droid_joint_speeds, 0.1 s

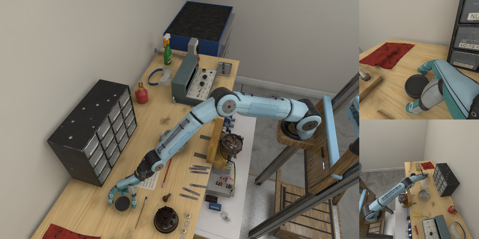R joints -24 66 23 65 -23 -2 50, 899 519 33, -6 67 -74, 98 16 6, 84, tips 15 -3 124, 23 96 125, 7 96 125, -10 40 66, -21 40 59. Torso joints 661. Camera 532 839 1038, 21 -64 -74, -95 -31 -1

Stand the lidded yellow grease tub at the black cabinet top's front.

[0.12, 0.09, 0.12, 0.21, 0.08, -0.59, 0.27, 0.12, 0.000, 0.000, 0.000, 0.000, 0.000, 0.000, 0.000, 0.000, 0.000, 0.000, 0.000, 0.000, -0.004, -0.010, 0.001, 0.007]
